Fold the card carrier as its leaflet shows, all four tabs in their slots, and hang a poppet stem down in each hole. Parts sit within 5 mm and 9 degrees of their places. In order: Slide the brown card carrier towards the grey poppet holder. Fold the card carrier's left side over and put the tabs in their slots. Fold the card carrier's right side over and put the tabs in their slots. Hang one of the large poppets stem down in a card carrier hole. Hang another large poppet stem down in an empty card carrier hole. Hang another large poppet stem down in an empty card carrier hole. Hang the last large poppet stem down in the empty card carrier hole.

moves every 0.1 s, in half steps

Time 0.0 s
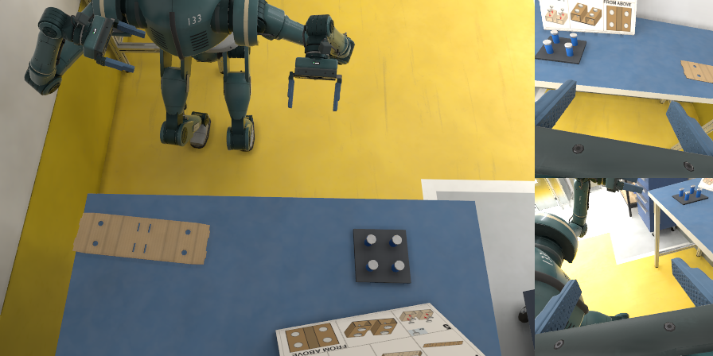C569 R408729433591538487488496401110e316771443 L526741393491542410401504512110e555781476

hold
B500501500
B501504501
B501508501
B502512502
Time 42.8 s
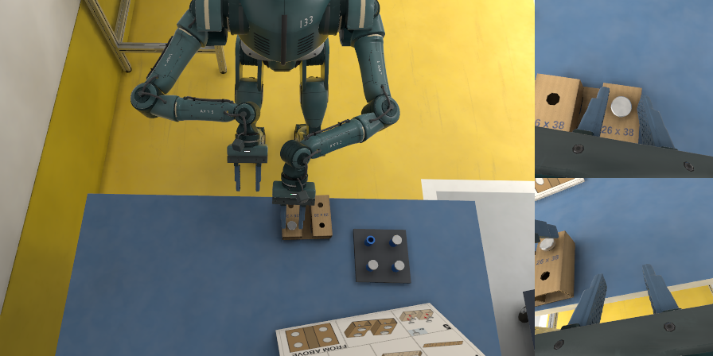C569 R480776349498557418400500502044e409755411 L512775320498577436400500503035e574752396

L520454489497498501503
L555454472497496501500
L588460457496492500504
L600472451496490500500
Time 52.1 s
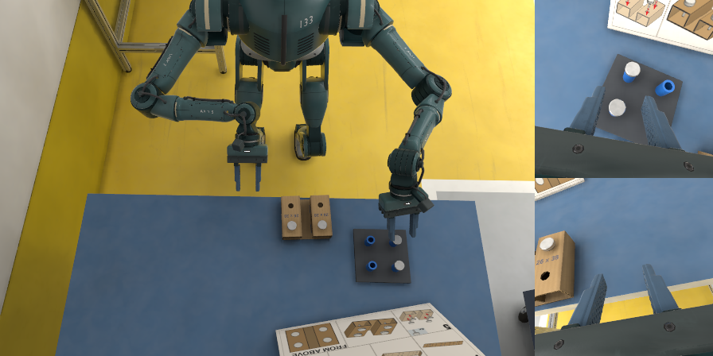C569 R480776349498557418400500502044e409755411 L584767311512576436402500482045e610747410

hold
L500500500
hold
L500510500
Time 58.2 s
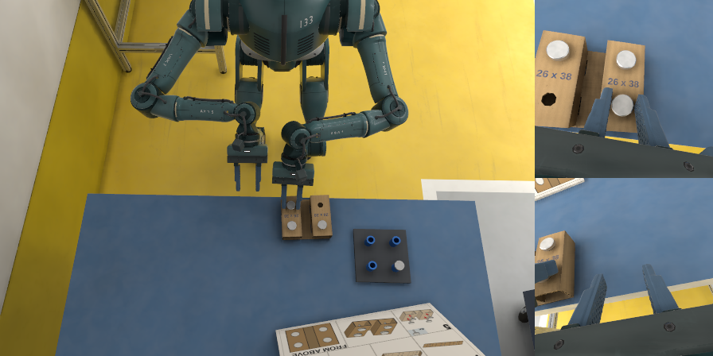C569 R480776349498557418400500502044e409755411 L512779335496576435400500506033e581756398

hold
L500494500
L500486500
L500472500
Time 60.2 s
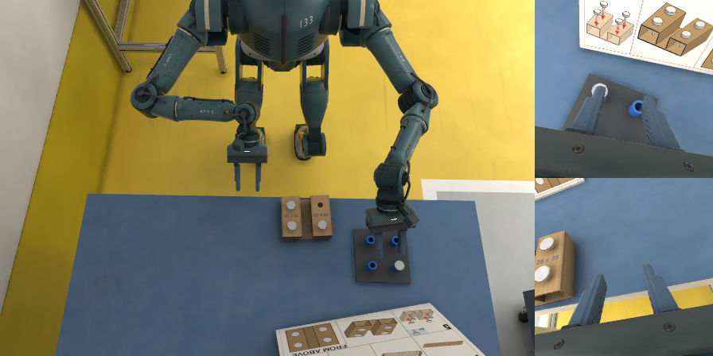C569 R480776349498557418400500502044e409755411 L577765297511570430401500484044e599746403

L550506468497496501500
L527504484
L511502494498498499500
L503500499
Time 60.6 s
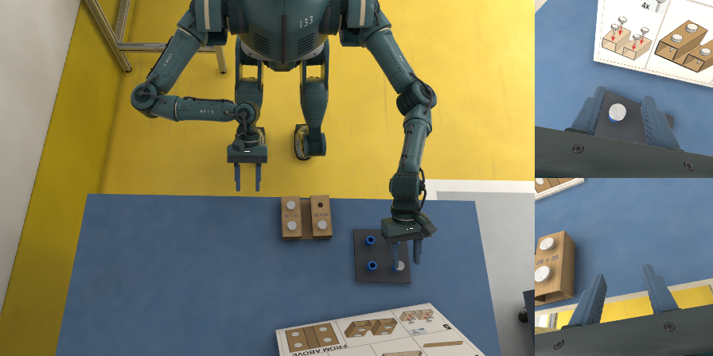C569 R480776349498557418400500502044e409755411 L584766293512570430402500483044e598745402

hold
hold
hold
L498512499
L498524499
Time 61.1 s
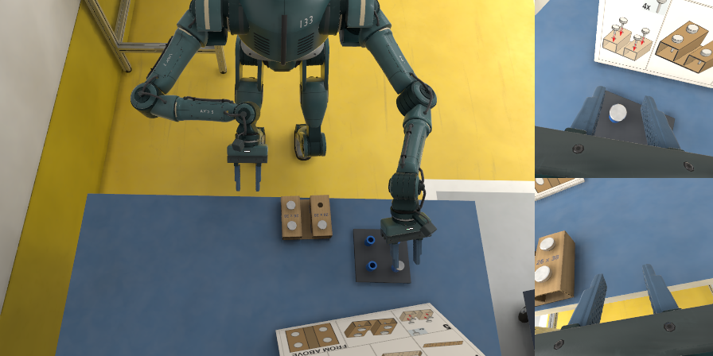C569 R480776349498557418400500502044e409755411 L584767293513569429402500482044e598746402

L500536500
L500538500
L500538500
L500536500
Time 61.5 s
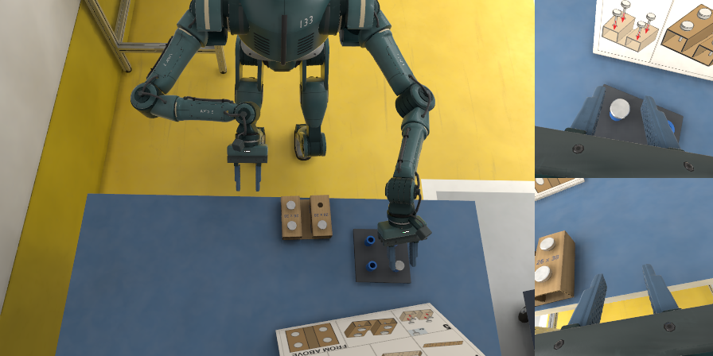C569 R480776349498557418400500502044e409755411 L584775293513570429402500482044e598749403

L500526500
L500516500
hold
L499502502
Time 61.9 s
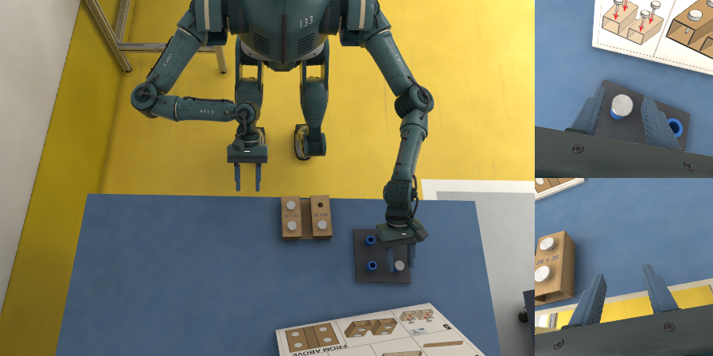C569 R480776349498557418400500502044e409755411 L584779293513569429402500482044e598751403

L500500500500500500469
hold
L500500500
hold
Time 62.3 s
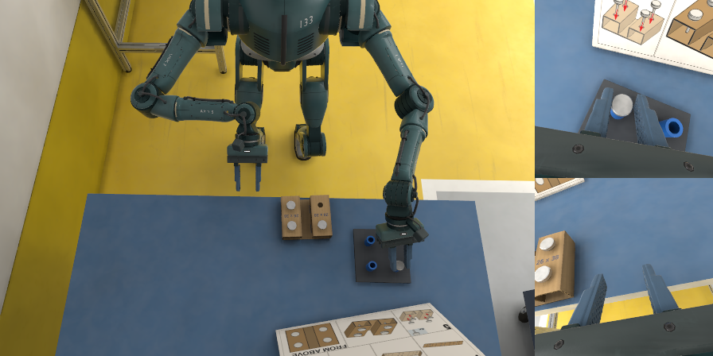C569 R480776349498557418400500502044e409755411 L584779293513569429402500482027e598751403

hold
hold
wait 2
L500488500
L500472500
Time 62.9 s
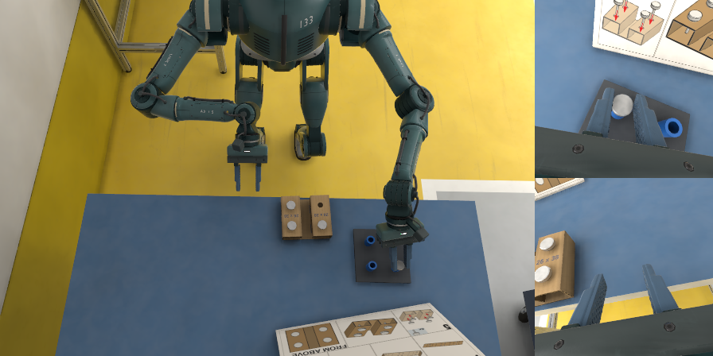C569 R480776348498557418400500502044e409755411 L584777293513570429402500482024e598751403

L500456500
L497450501
L491454509
L478460519500502500500
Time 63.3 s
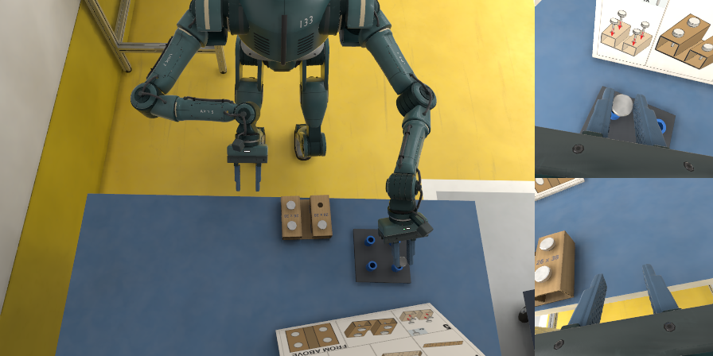C569 R480776349498557418400500502044e409755411 L583768294513570429402500482024e598747402

L458468538500506500500e522492510
L438474553500508500500e525494512
L427484563500506500500
L423492566502506501500
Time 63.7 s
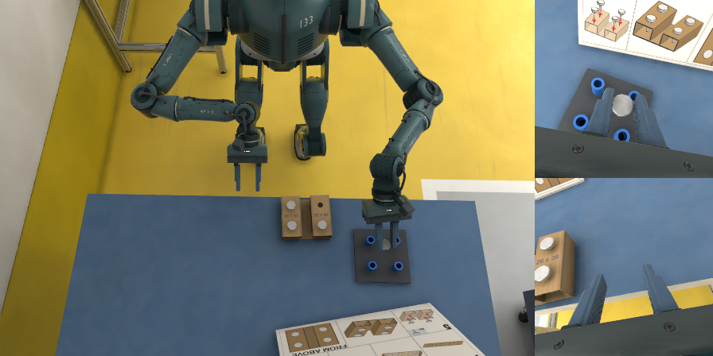C569 R480776349498557418400500502044e409755411 L570763305510569428401500487024e603746405

L423498566502508501500
L423500566500508500500
L423506566500506500500
L423510566502506501500
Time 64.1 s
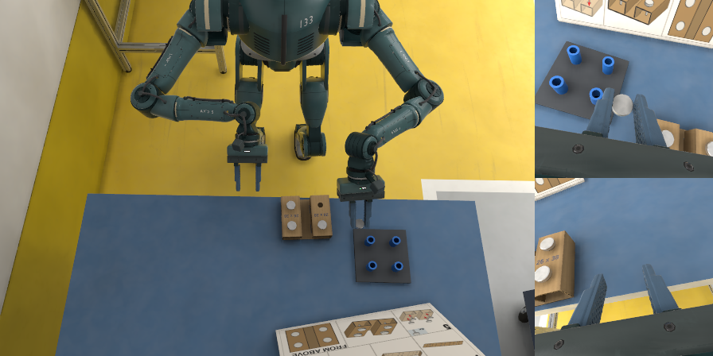C569 R480776349498557418400500502044e409755411 L554763319506569428400500491024e604748406

L422512563502508501500
L424514564502508501500
L428520561500506500500
L436522554500506500500
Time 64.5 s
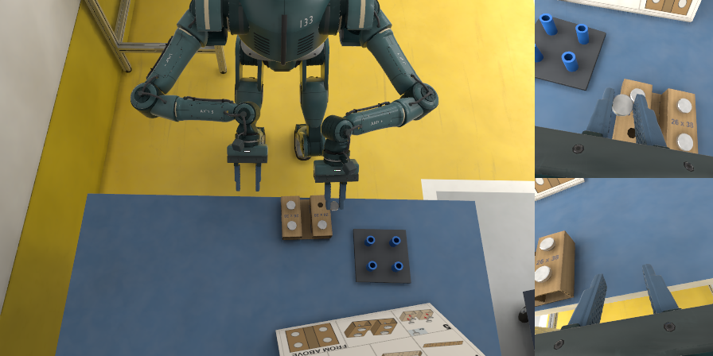C569 R480776349498557418400500502044e409755411 L539766332503569428400500496024e601751405

L450520541
L470516526502504501500
L486510511
hold
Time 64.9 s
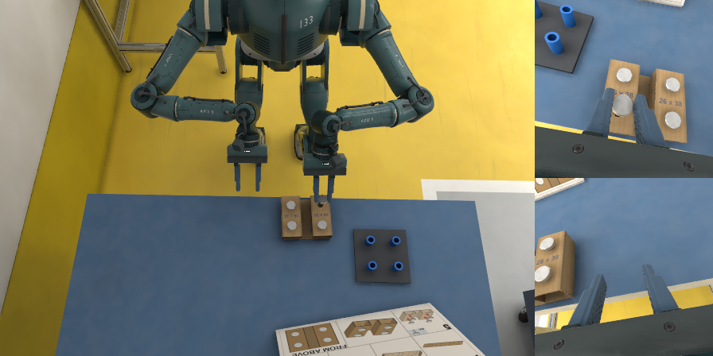C569 R480776349498557418400500502044e409755411 L533769336501570428400500499024e599753404

hold
hold
L500508500
L498516499
L498526499
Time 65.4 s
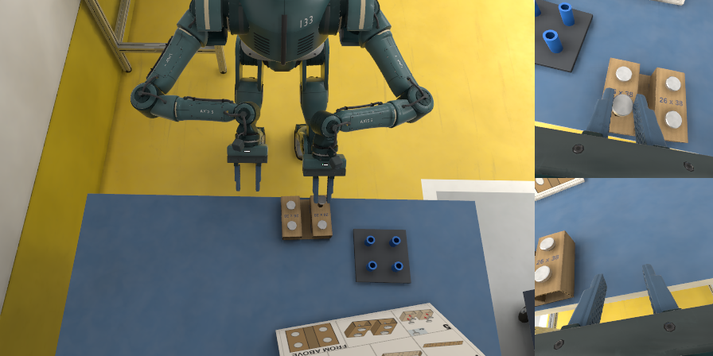C569 R480776349498557418400500502044e409755411 L533770336501570428400500499024e599753404

L500530500
L500532500
L500528500
L500522500
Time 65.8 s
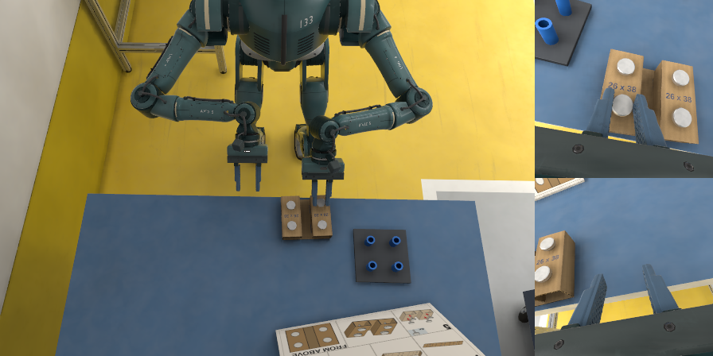C569 R480776349498557418400500502044e409755411 L533776336501570428400500499024e599756405

L500514500
L500510500
L500506500
hold
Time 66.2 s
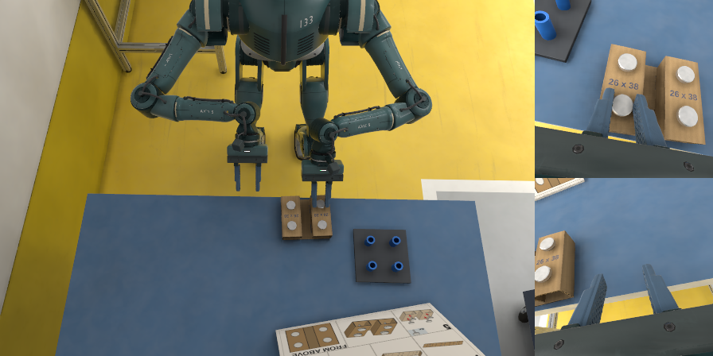C569 R480776349498557418400500502044e409755411 L533779336501570428400500499024e599757405

hold
hold
L500500500500500500515
L500500500500500500511
hold
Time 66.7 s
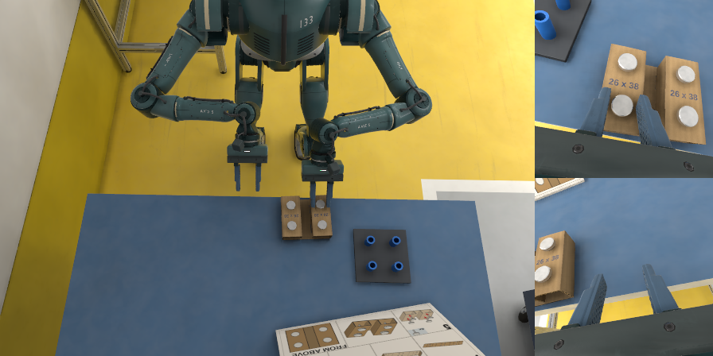C569 R480776349498557418400500502044e409755411 L533779336501570428400500499035e599757405

hold
L500494500
L500486500
L500472500
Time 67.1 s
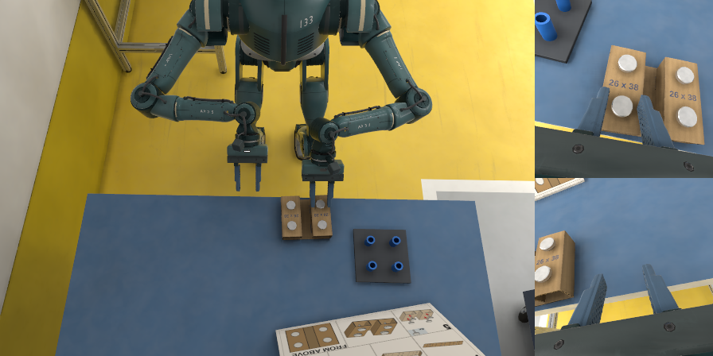C569 R480776349498557418400500502044e409755411 L533778336501570428400500499035e599757405

L500462500
L503448503500500500509
L505438509
L512436517499500497511
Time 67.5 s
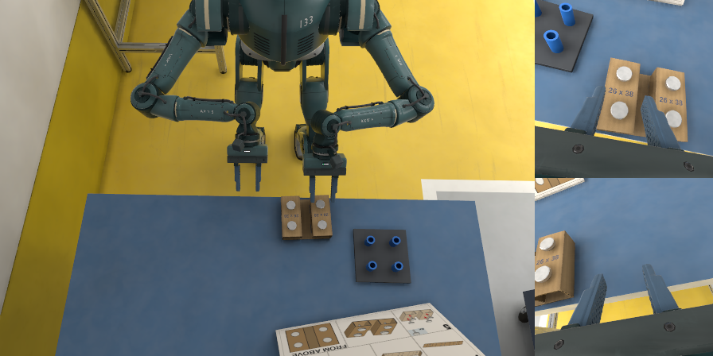C569 R480776349498557418400500502044e409755411 L533768337500570428400500499044e599752404

L521440527
L526448534500500500508
L530458540
L525470536
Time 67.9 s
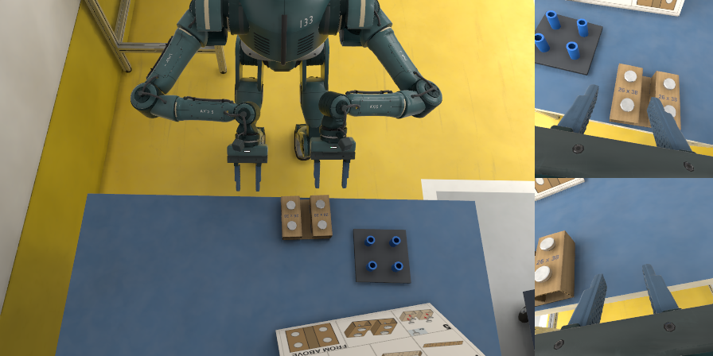C569 R480776349499557418400500502044e409755411 L538756344501569428400500499060e603747405

L518484524
L509492513
hold
hold
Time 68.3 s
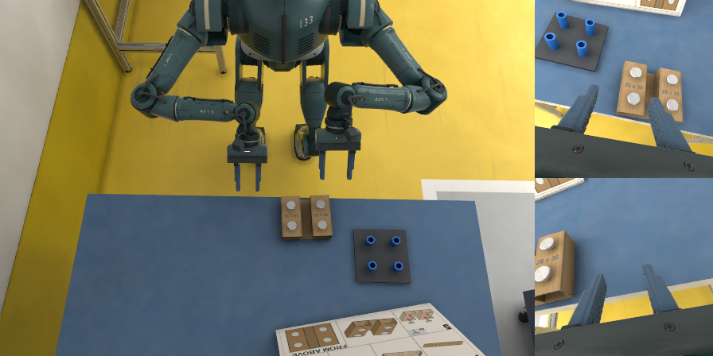C569 R480776349498557418400500502044e409755411 L541754347501569428400500499060e606746407

hold
hold
hold
hold
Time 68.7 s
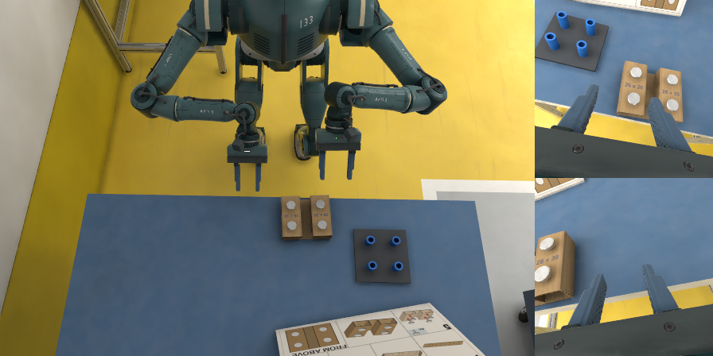C569 R480776349498557418400500502044e409755411 L541754347501569428400500499060e606746407

hold
hold
hold
hold
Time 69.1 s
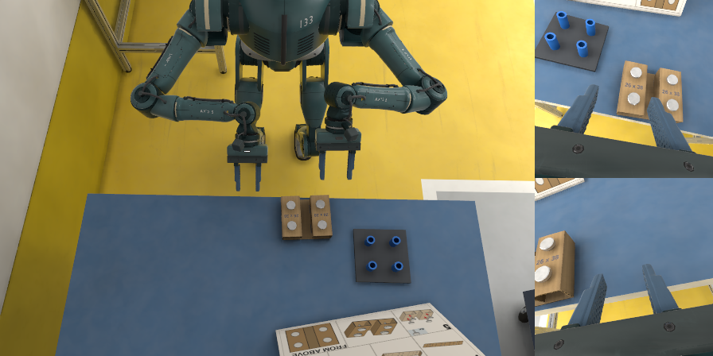C569 R480776349498557418400500502044e409755411 L541754347501569428400500499060e606746407

done
